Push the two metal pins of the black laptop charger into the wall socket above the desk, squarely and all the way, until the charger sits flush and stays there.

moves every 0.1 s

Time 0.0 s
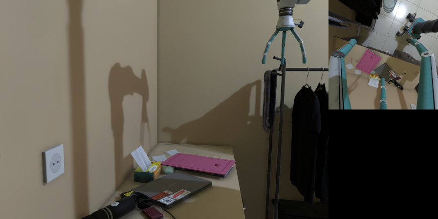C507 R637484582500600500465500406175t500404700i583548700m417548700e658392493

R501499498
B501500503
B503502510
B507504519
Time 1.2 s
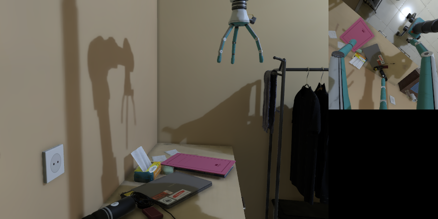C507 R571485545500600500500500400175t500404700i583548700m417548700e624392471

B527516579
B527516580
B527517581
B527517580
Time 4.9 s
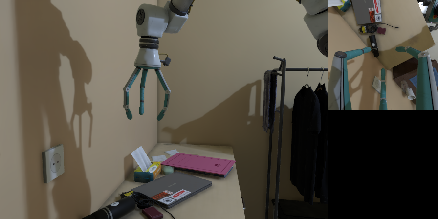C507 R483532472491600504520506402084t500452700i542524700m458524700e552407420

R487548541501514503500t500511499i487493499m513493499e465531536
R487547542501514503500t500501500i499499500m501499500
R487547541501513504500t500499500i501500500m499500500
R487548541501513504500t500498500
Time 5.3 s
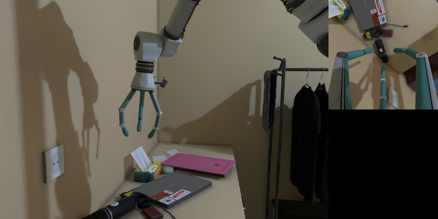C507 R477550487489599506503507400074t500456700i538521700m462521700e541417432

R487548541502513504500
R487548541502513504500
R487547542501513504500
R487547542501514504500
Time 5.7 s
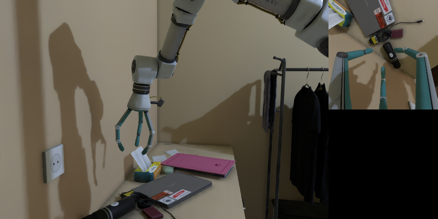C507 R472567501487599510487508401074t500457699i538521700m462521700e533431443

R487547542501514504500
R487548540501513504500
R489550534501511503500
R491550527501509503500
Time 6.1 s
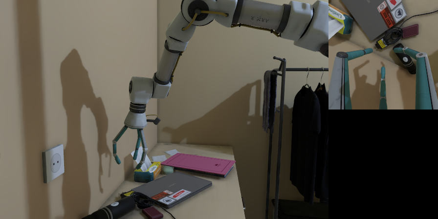C507 R467585515486598513472508404074t500457699i538521700m462521700e527449453

R495548517
R499544508
R501536503
R502528500
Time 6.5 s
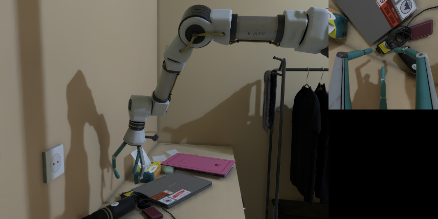C507 R466600518485598513469508405074t500457699i538521700m462521700e525463459

R502518499
R502510499
hold
R502500499
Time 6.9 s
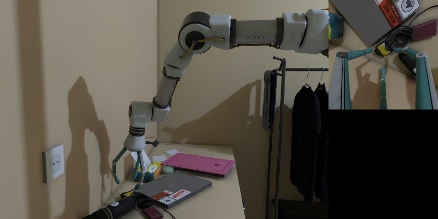C507 R466604518484598514469508405074t500457699i538521700m462521700e525468461

hold
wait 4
R503496499
R504496499
hold
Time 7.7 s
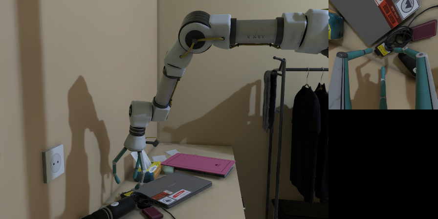C507 R466604518484598514469508405074t500457699i538521700m462521700e525467461

hold
hold
R502503500500501500500
R502508500
R501516500500502501500
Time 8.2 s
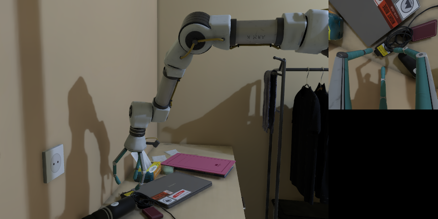C507 R466605518485598514469508405074t500457699i538521700m462521700e525468461

R501522500e500534499
R501525500e500542493
R502525499e501543490
R502521498e502539493
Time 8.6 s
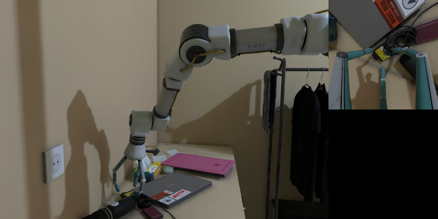C507 R466614519484598514467508406074t500457699i538521700m462521700e525478458

R502517498e503533497
R502511500e503528498
R502507500e503522499
Re502517501
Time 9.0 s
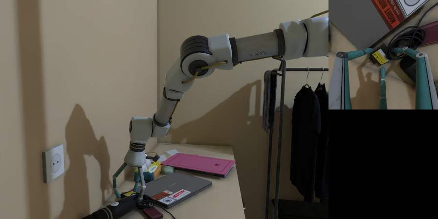C507 R466619518484598514467508406074t500457699i538521700m462521700e525486456

Ri500501500
hold
Rt500503500i497499500m503499500
Rt500508500i493495500m508496500
Rt500512500i490493500m511494500
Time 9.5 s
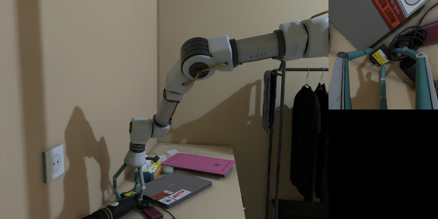C507 R466620518484598514467508406068t500459699i535521700m465520700e526487456

Rt500498500i490493500m510494500
Rt500505499i494496499m506496499
Rt500514497i486491496m514491496
Rt500523496i478488493m523487493
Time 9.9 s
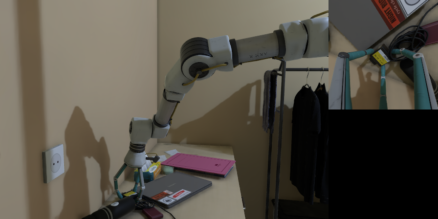C507 R466620518484598514467508406058t500462699i529517700m471517700e526487456

Rt500522496i477487493m523486493
Rm523485493
hold
Ri479486494
Rt500520496
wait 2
R503492499
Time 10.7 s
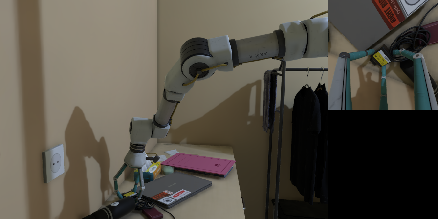C507 R466620518484598514467508406055t500464699i527517699m472519699e526487456

R504486499e499501495
R505474498500499500500e497496486
R507463498500498500500e496491478
R508449497500496500500e496476476
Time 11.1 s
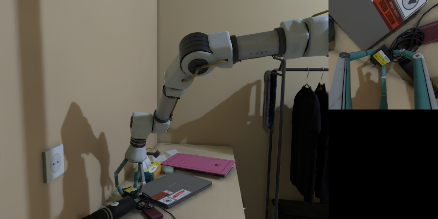C507 R467613518484598513468508406055t500464699i527517699m472519699e524483451

R509440497500496500500
R510435497500496500500
R511436497500496500500
R510439493500495500500
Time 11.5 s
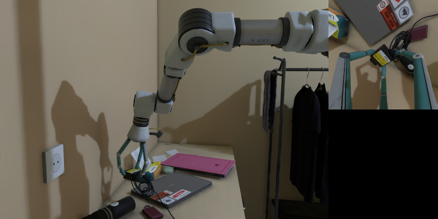C507 R469592517483598513473508404055t500464699i527517699m472519699e523468443

R508444488500495500500
R506450481500495500500
R504455475500495500500
R502461468500494500500
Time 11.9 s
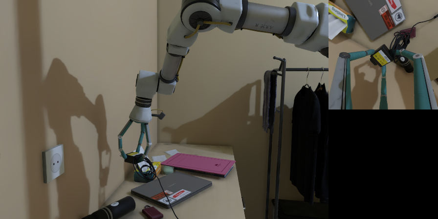C507 R471575512482598512479508403055t500464699i527517699m472519699e525454434

R500467462500494500500
R498473456500493500500
R496479450500493500500
R495484444500493500500
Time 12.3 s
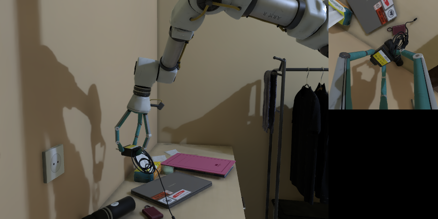C507 R470565497481598510487508401055t500464699i527517699m472519699e529446422

R494487440500493500500
R494489438500492500500
R493490437499492500500e513494468
R493490437499492500500e513495470
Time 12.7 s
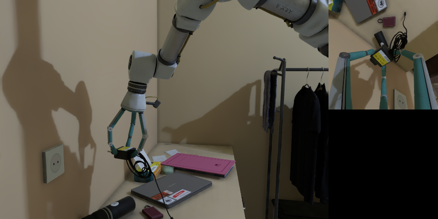C507 R467562476480598509496508400055t500464699i527517699m472519699e534442408

R493490437499493500500e514496471
R493490437500493500500e514499471
R493490438500492500500e515500472
R493490437500492500500e515501473
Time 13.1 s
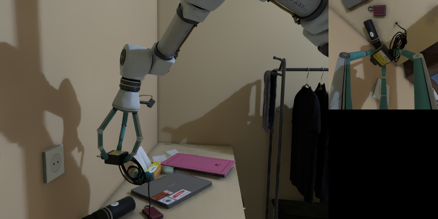C507 R464559454480598507505508400055t500464699i527517699m472519699e540440397

R493490438499492500500
R491490440499493500500
R489491445499493500500
R484493461
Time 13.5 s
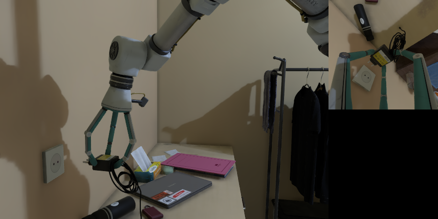C507 R460556433479598504514507401055t500464699i527517699m472519699e546440387

R478495478500497500500
R475496494
R476497501
R483498503
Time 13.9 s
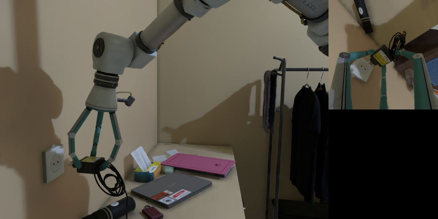C507 R452555428480598504516508402055t500464699i527517699m472519699e544445388

R491498502
R497497501
hold
hold
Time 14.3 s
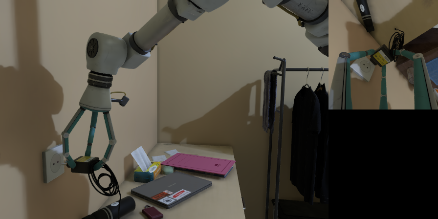C507 R449555428479598504516507402055t500464699i527517699m472519699e542446390

hold
hold
hold
hold
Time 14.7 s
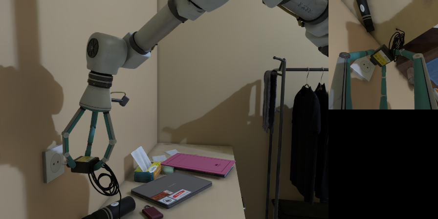C507 R449555428479598504516507402055t500464699i527517699m472519699e542446390

hold
hold
hold
hold
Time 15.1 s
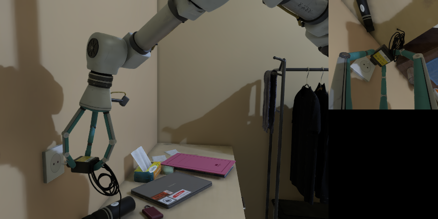C507 R449555428479598504516507402055t500464699i527517699m472519699e542446390

hold
hold
hold
hold
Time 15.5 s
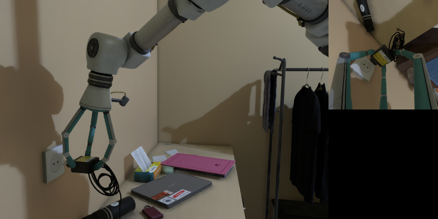C507 R449555428479598504516507402055t500464699i527517699m472519699e542446390

hold
hold
hold
hold
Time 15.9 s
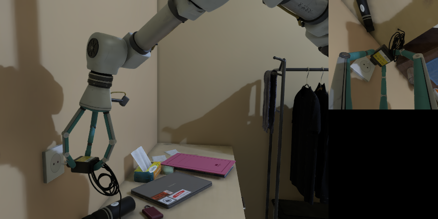C507 R449555428479598504516507402055t500464699i527517699m472519699e542446390

R499498500
R496498501
R493498502
R492499503
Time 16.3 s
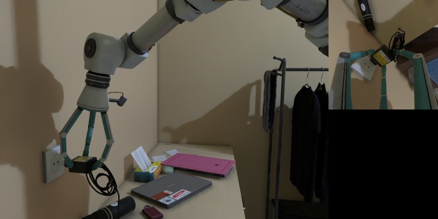C507 R447555429479598504516507402055t500464699i527517699m472519699e541447391

R492498503
R493498502
R495497501
R496498501
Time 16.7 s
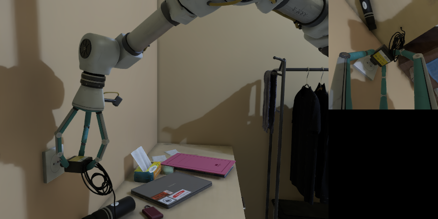C507 R444556430479598504516507402055t500464699i527517699m472519699e539449393

R497498500
R497498501
R497498501
R496497501
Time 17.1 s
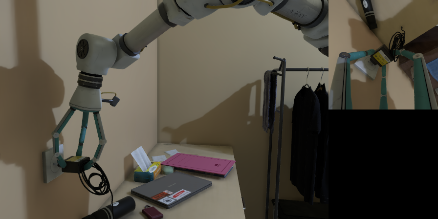C507 R442556430479598504516507402055t500464699i527517699m472519699e538450394

R496497501
R495497501
R493497501
R492497501
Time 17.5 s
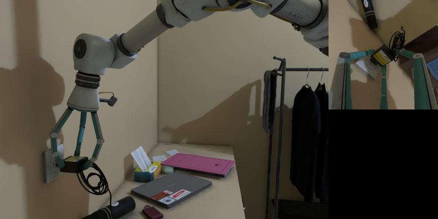C507 R440556430480598504516507402055t500464699i528517699m473519699e537451396

R491497501
R491497501500501500500
R490497501
R489497501500502501500
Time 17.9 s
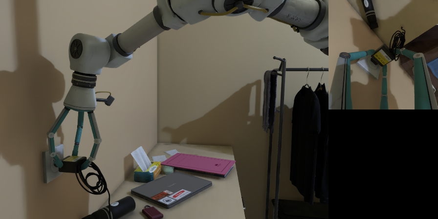C507 R439556431481598504515507401056t500465699i531517699m475521699e536453398

R488497501500502502500
R487497501500502502500
R487497501
R488497501500501502500
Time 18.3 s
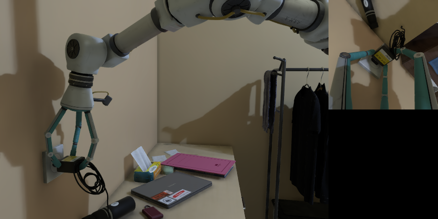C507 R437556431482598504512506401056t500465699i533517699m477522699e534455400

hold
hold
hold
hold
R493497500501497502500
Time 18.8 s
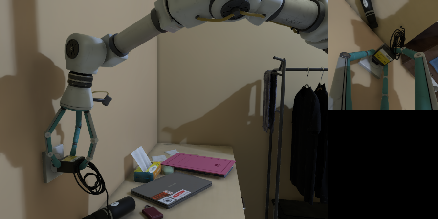C507 R437556431482598504510506401056t500466699i534517699m478523699e533456401

R497497499501496502500
R501497499501495503500
R504497498500495503500
R505497498500496502500
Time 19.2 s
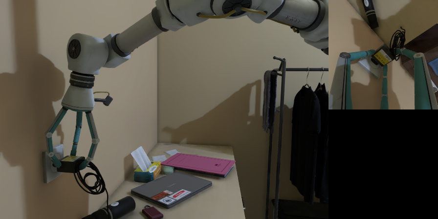C507 R438556431481598504514507401056t500465699i531517699m476521699e535454399

R504497498500497501500
hold
hold
hold
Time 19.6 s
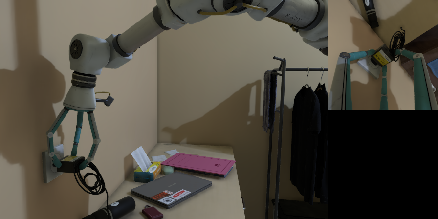C507 R438556431480598504516507401055t500465699i528517699m474520699e536453398

Rt500517496i480487494m518484494
Rt500507498i492494497m507491497
R502497499t500496500i505502500m493499500
Rt500492500i510506500m489503500
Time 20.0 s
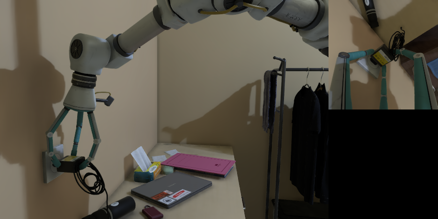C507 R438556431480598504516507402061t500461699i531518699m470520699e536452397

Rt500492500i511506500m488503500
Ri507504500
Rt500499500i502501500m498501500
Ri499500500
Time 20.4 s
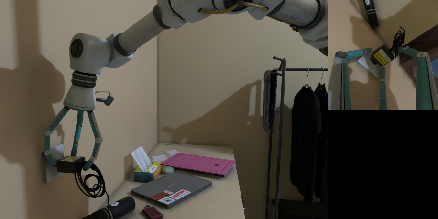C507 R438555431480598504516507402078t500455699i540523699m461522699e536452397

R504497499t500497500i502501500m498502500
R506495499
R509489498
R513484498
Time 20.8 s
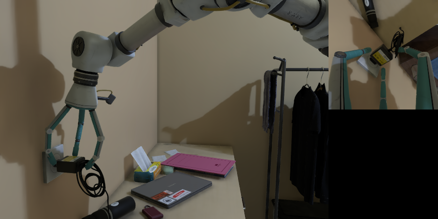C507 R440554430480598504516507402083t500452699i541524699m459524699e537451396

R518478497e509482494
R524473495
R529471494
R533471494
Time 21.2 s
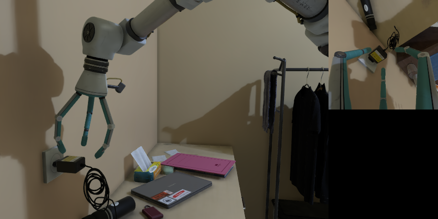C507 R448545429479598503516507402083t500452699i542524699m459524699e542442392

R533473494
R531476495
R527480495
R523483496
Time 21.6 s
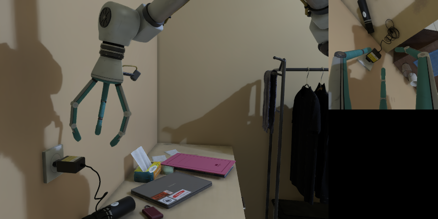C507 R458538427479598503516507402083t500452699i542524699m459524699e551434386

R519487496
R514489498
R510493498
hold
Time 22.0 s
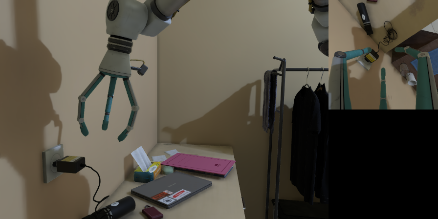C507 R462535426479598504516507402083t500452699i542524699m459524699e555430383

hold
R502498500
hold
hold
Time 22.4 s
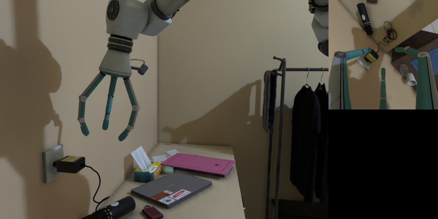C507 R462534426480598504516507402083t500452699i542524699m459524699e555430383

hold
hold
hold
hold
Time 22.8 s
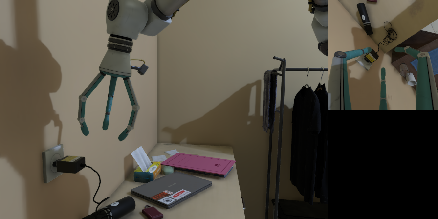C507 R462534426480598504516507402083t500452699i542524699m459524699e555430383

hold
hold
hold
hold
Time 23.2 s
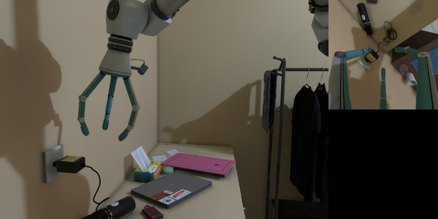C507 R462534426480598504516507402083t500452699i542524699m459524699e555430383

done
